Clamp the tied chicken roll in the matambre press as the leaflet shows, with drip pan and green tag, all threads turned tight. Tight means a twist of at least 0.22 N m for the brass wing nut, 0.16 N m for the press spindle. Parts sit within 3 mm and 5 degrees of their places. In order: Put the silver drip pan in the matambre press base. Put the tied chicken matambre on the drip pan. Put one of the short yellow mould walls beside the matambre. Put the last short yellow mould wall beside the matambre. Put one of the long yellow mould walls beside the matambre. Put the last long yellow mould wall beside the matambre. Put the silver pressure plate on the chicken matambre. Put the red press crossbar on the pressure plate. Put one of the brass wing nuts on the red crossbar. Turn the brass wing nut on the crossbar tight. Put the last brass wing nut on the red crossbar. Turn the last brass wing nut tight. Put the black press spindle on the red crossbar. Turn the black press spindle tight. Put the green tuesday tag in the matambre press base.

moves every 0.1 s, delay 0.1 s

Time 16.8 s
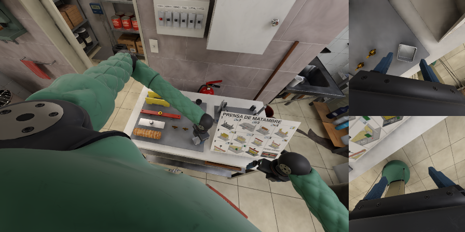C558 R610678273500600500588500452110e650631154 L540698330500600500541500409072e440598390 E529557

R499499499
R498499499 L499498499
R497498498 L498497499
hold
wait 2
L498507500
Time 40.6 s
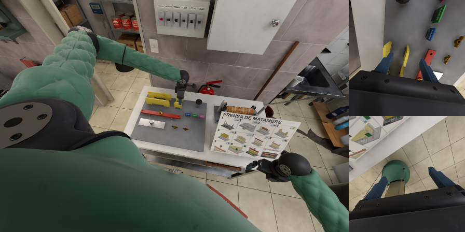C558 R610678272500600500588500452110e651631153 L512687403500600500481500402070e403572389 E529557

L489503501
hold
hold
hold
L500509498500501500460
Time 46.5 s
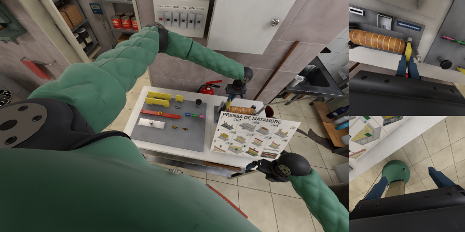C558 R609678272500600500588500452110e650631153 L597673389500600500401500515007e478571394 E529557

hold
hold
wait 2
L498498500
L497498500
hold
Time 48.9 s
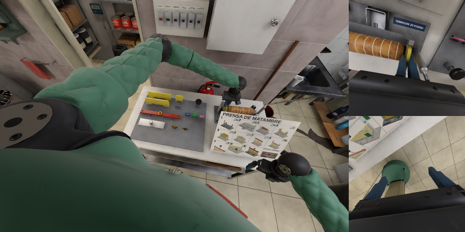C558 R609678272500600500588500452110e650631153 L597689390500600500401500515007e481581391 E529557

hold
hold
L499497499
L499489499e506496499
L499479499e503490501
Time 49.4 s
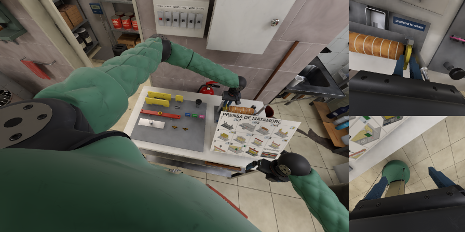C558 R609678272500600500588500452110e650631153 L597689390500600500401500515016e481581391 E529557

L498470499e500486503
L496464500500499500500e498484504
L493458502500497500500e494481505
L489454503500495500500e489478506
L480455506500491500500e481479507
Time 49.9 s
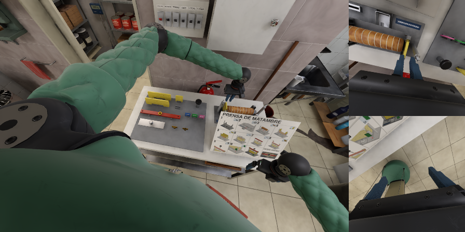C558 R609678272500600500588500452110e650631153 L595672390500600500401500512016e477571394 E529557

L472456509500486500500e474480507
L465468511500483500500e470486506
L462479512500482500500e467489505
L461491512499481500500
L462495514499481500500
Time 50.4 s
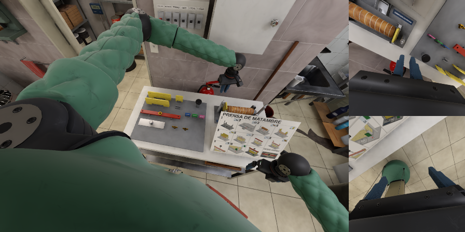C558 R609677272500600500588500452110e650631153 L580656396500600501401501485016e461560398 E529557

L462502513500481501500
L461506512500481501500e473502500
L461509512500481500500
L461510513500481500500
L461514512500481500500
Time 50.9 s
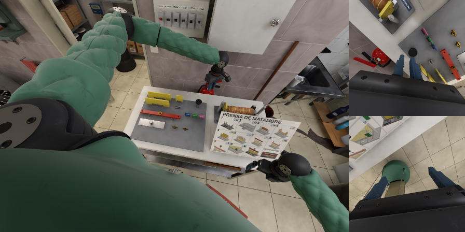C558 R609678272500600500588500452110e650631153 L561658403500600500412500452016e443560398 E529557

L462515512500481500500
L462517512500481500500e474508496
L462518513500481500500e477507496
L462519513500482500500
L462521512500482500500
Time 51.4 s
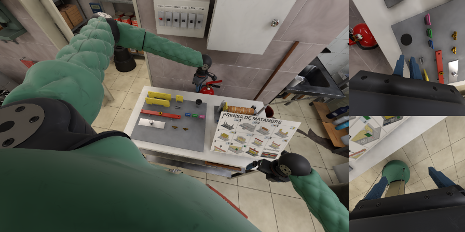C558 R610678272500600500588500452110e651631153 L542667410500600500433500425016e427564396 E529557

L461522512500481500500
L461524512500481500500
L464523512500482500500e483510494
L465523511500483500500e484509494
L471519510500485500500e488509495
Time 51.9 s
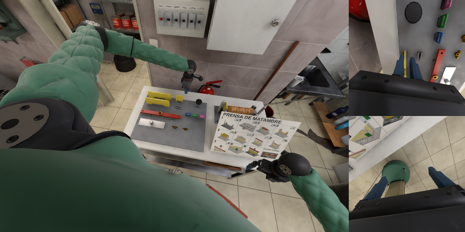C558 R610677272500600500588500452110e651631153 L523680416500600500462500408016e413569392 E529557

L473519508500486500500e490511495
L480514506500490500500e495508497
L484511505500492500500
L491505502
hold
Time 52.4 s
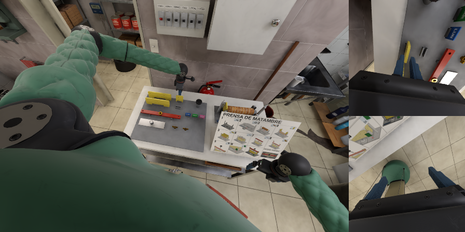C558 R610678272500600500588500452110e651631153 L512689420500600499481499402016e406572390 E529557

hold
L500499499
hold
hold
L500499498
L501499498
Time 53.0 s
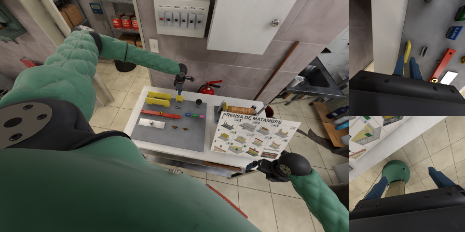C558 R610678272500600500588500452110e651631153 L512689420500600499481499402016e405572389 E529557

hold
hold
hold
L499509499501500500510
L499519499
L499522498501501500500
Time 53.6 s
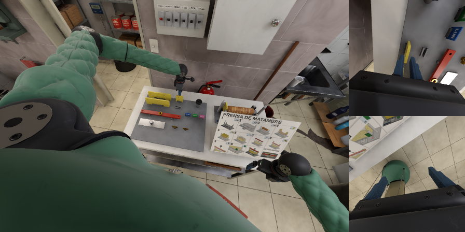C558 R610678272500600500588500452110e651631153 L512690420500600500481500402016e406573390 E529557

L500517499
L499510499
hold
hold
hold
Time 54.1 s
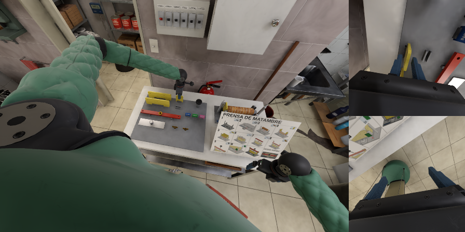C558 R610678272500600500588500452110e651631153 L512698420500600500480500402026e408578389 E529557

hold
hold
L500499499500500500474
hold
hold
hold
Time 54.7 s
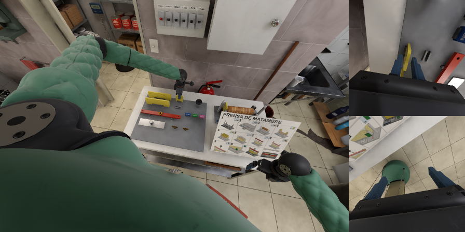C558 R610678272500600500588500452110e651631153 L512698420500600500480500402013e408578389 E529557

hold
hold
L499493500
L499484501
L504476504500501500500e506490504
L512472508500503500500
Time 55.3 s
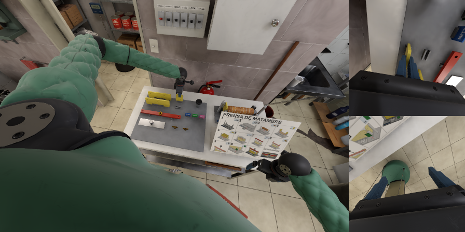C558 R610678272500600500588500452110e651631153 L512694420500600501480501402007e407576389 E529557

L525471508500507500500
L537472505500511500500
L546474499500513500500
L550477495500515500500e543496511
L551480491500516500500e548494511
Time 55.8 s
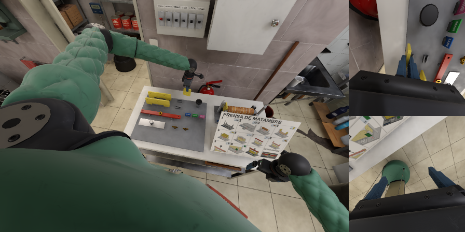C558 R610678272500600500588500452110e651631153 L529681423500600500464500407007e417572393 E529557

L553482488501517500500
L552484487501516500500
L553486485500517500500
L552487486500517500500e551501503
L552488485500517500500e552500501
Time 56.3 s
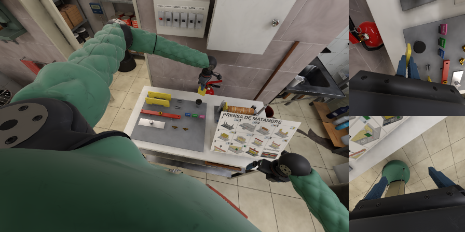C558 R610678272500600500588500452110e650631153 L557673417500600500438500422007e439569397 E529557

L553489484500517499500e555501500
L553490483500516499500e553504497
L552491483501516500500e555504495
L551490483501517500500e556503493
L551492482500517500500e553507490
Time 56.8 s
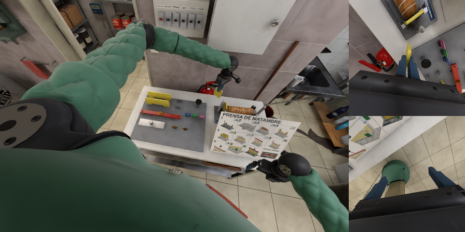C558 R609678272500600500588500452110e650631153 L584669408500600501417500444007e463568397 E529557

L552492482500517499500e555507488
L551494481500516499500e555506486
L552494480500517499500e557507483
L551494480500517500500e556508480
L550496480501516500500e556508477
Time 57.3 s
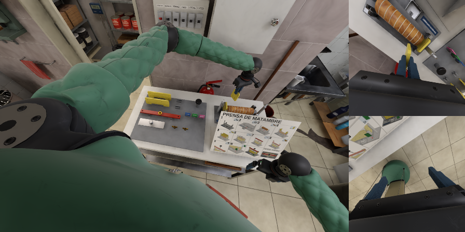C558 R609677272500600500588500452110e650631153 L612666399500600500404500472007e489569391 E529557

L550498479501516499500e557512474
L550498479501516499500e555512471
L548500478500516500500e556513467
L545502478500515500500e555514465
L540504479500514499500e550515465
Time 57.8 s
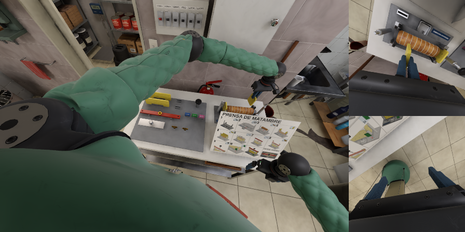C558 R608678272500600500588500452110e649631153 L638666388499600500400499501007e514573379 E529557

L531508481501511499500e541515468
L519511485501507499500
L507514492
L500512497
L498506499
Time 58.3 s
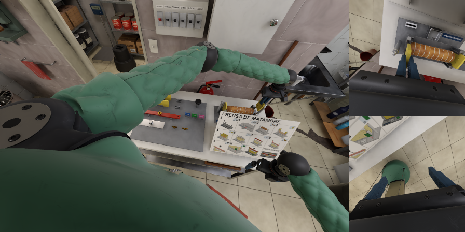C558 R608678273500600500588500452110e648632154 L650673381500600501401500514007e528578369 E529557

hold
L499498499500501500500
hold
hold
hold
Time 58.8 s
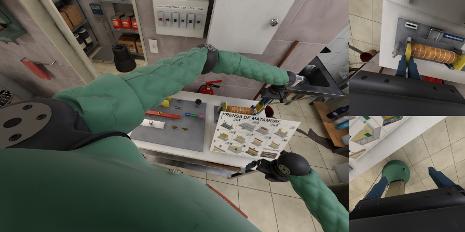C558 R608678272500600500588500452110e649631154 L650674381500600500401500515007e529579368 E529557

hold
L497498500
L496497500
hold
L498497500
hold
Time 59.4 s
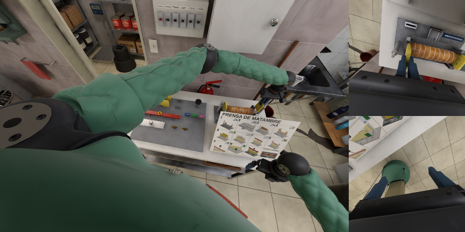C558 R608678272500600500588500452110e649631154 L650673381500600500401500515007e528579368 E529557

hold
L498503500
L498507500
L498510500
L499509499
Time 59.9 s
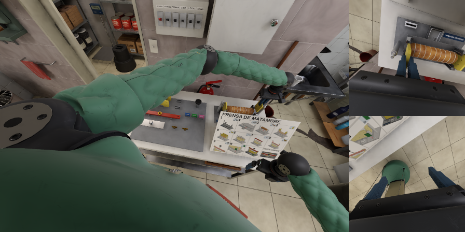C558 R608678272500600500588500452110e649631154 L650676382500600500401500515007e529580368 E529557

L499512499
L499514499
L497516500500499500500e514515484
L497518500e514513484
L498517500
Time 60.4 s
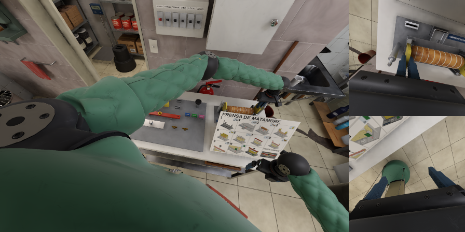C558 R608678273500600500588500452110e649632154 L650684381500600500401500514007e530585365 E529557

L498515500
L498508500
hold
hold
L498499500500500500510
L498499500500500500509
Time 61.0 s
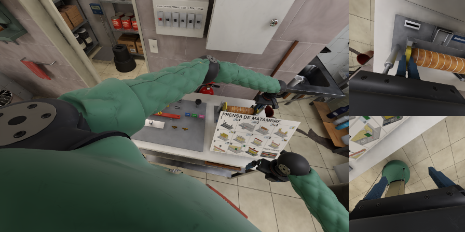C558 R608678273500600500588500452110e649632154 L650689381500600500401500514007e532588363 E529557

hold
hold
L498496499
L498487499
L497479501
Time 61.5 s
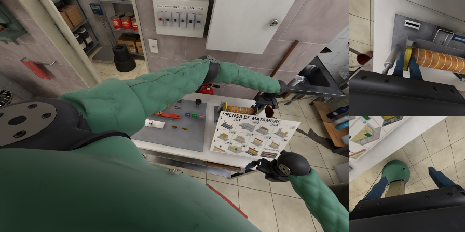C558 R608678272500600500588500452110e649631154 L650689381500600500401500514016e532588362 E529557

L491477507500498500500
L482480515500496500500
L468485520500493500500e479492518
L458490519500490500500e469494523
L450492520500488500500e462494526
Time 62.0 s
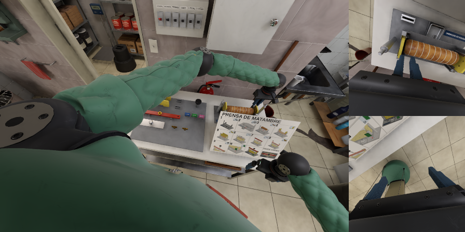C558 R608678273500600500588500452110e648632154 L643681387500600500400500509016e523583371 E529557

L447494518499487500500e459495525
L445495516499487500500e457496523
L445496515500487500500e456496521
L445497514500487500500e457498518
L445498514500487500500e456499516
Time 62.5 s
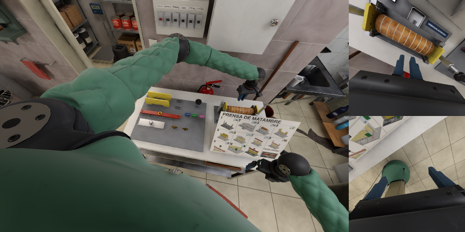C558 R609678272500600500588500452110e649631153 L617678396500600500401500486016e498577386 E529557

L445499513499487500500e457500513
L444500513499487501500e456500511
L444499513499487501500e458498510
L444500513500487500500
L444499513500487500500
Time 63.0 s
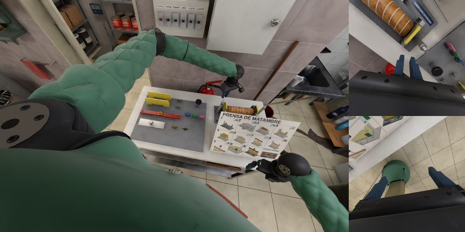C558 R609678272500600500588500452110e650631153 L589678403500600500407500464016e472574394 E529557

L445500511500487500500e457499504
L444501511500487500500e456499502
L444501511500487500500e458498501
L445501511499487501500
L445501512499487501500
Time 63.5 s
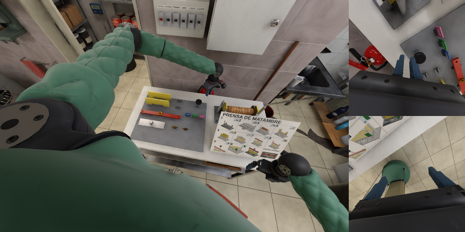C558 R609678272500600500588500452110e650631153 L561679410501600501418501442016e446572397 E529557

L444502512500487500500
L444502511500487500500e456498494
L444502510500487500500e458496493
L444502511500487500500e461497492
R499499499 L444503510500487500500e460499490
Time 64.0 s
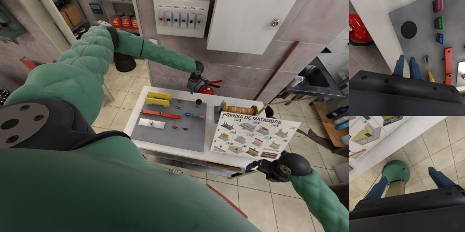C558 R610678272500600500588500452110e651631153 L533681416500600500434500425016e421570394 E529557

L444503511500487500500e460501488
L445503510500487500500e464500488
L444504510500487500500e465499487
L445504509500487500500e466499486
L446504509500487500500e467500485
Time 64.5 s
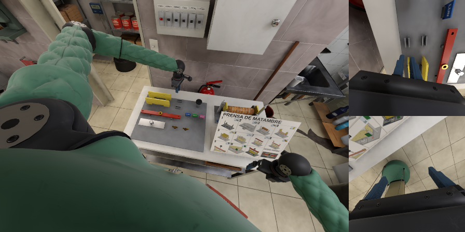C558 R610678272500600500588500452110e651631153 L505683422500600500453501411016e398568388 E529557

L448504509500488500500e470501485
L450505508499488500500e474501486
L457505507500490500500e479500488
L462505506500491501500e483500490
L472505505500493501500e489502493
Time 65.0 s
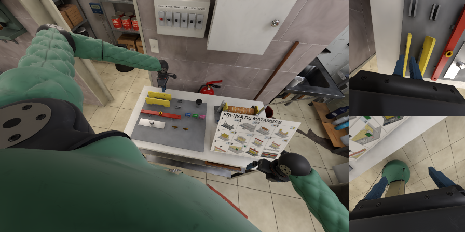C558 R610678272500600500588500452110e651631153 L479686427500600500474500404016e381567379 E529557

L481505503500495500500e496503497
L490503501
hold
hold
L500498498
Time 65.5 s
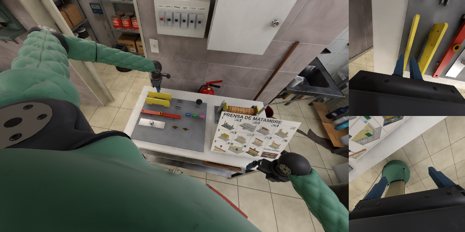C558 R610678272500600500588500452110e651631153 L470689429500600500481500402016e376567376 E529557

hold
hold
L501498498
L503499498
hold
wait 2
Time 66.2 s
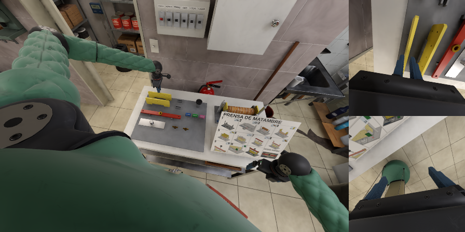C558 R610678272500600500588500452110e651631153 L471689428500600500481500402016e377567376 E529557

L500508498500500500510
L500517498
L500521498
L501517499501500500500
L500510498
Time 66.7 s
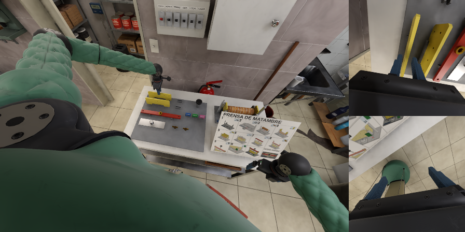C558 R610678272500600500588500452110e651631153 L471695428500600499481500402026e378570377 E529557

hold
L500498499
hold
L501498499500500500474
hold
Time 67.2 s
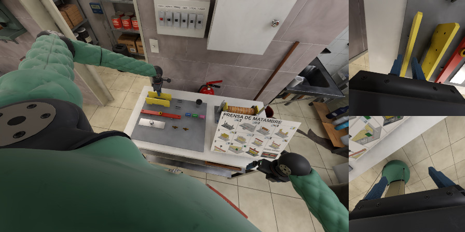C558 R610678272500600500588500452110e651631153 L471698428500600500481500402026e379571377 E529557

hold
hold
L500497498
L500488498
L502478498
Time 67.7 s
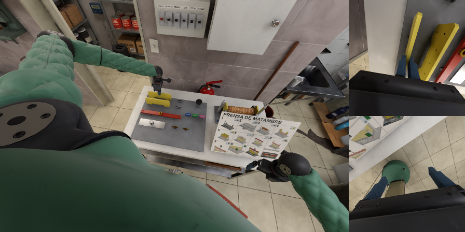C558 R610678272500600500588500452110e651631153 L471698428500600500481500402007e379571377 E529557

L509471497e502490503
L519470495e510490508
L533470492
L543474490
L551477488
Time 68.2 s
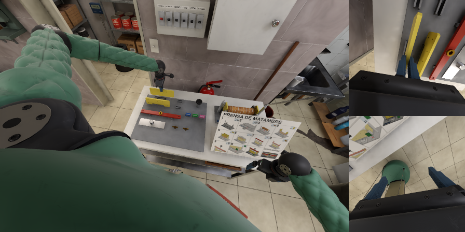C558 R610677272500600500588500452110e652631153 L478685427500600500481500402007e380566378 E529557

L553480488e536501519
L554482487e540500520
L552484487500499500500e541500519
L554485487e543503518
L554486487e545503517
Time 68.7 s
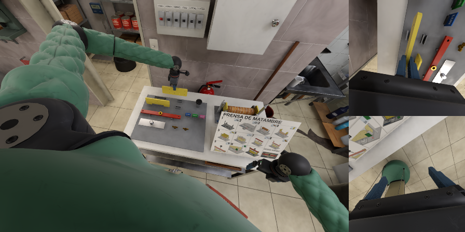C558 R610678272500600500588500452110e651631153 L505676421500600500481500402007e396566387 E529557

L555488487e547503516
L554489487e550503515
L553490487e550503513
L553490487500499499500
L555490487
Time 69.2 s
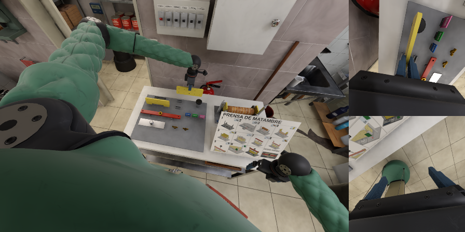C558 R610678272500600500588500452110e651631153 L533671414499600500482500402007e418566394 E529557

L554491488
L553492488501500500500e556503506
L554493487
L554493487500499500500
L553494488e556506499
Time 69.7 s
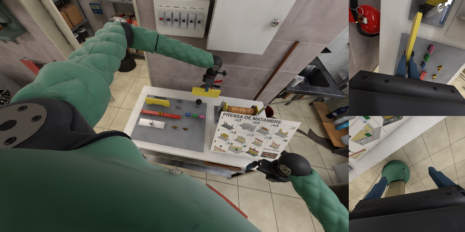C558 R610678272500600500588500452110e650631153 L562667408500600501483500402007e443568397 E529557

L554494488
L554495488
L552496488
L553496487501499499500e558507489
L554498487e560507486
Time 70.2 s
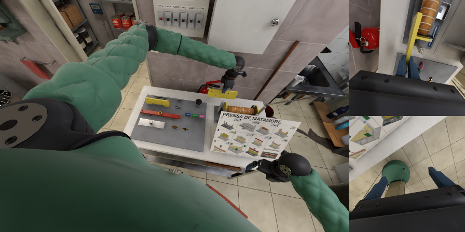C558 R609677272500600500588500452110e650631153 L590665402499600500484500401007e469571396 E529557

L552499488e559508484
L551501488e558512481
L546503489e553514479
L538506490e547515479
L528510493e539514481
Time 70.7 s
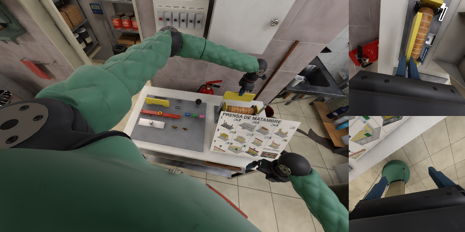C558 R609678272500600500588500452110e649631153 L617666396500600500484500401007e495574388 E529557

L516513496500499499500e527514485
L505513498
L498509500
hold
hold
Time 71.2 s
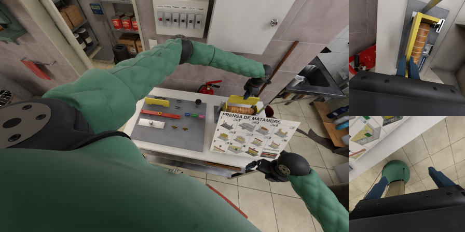C558 R608678272500600500588500452110e649631153 L625673394500600500485500401007e504579383 E529557

hold
hold
hold
L498498500
L497498501
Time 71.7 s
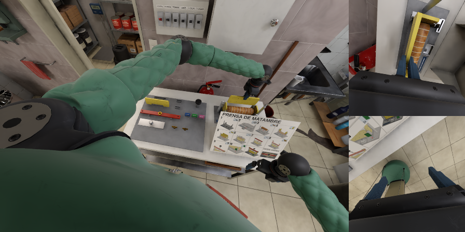C558 R609678272500600500588500452110e649631153 L625673394500600500485500401007e504579383 E529557

hold
hold
hold
L499503499
L499507499
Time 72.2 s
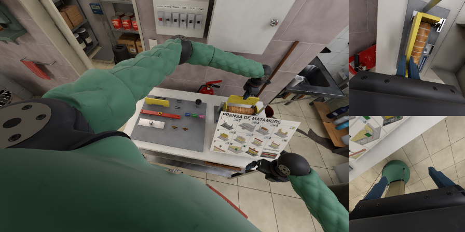C558 R609678272500600500588500452110e649631153 L625673395500600500485500401007e504579383 E529557

L498510499
L498509500
L498512499
L498514499
L498516499
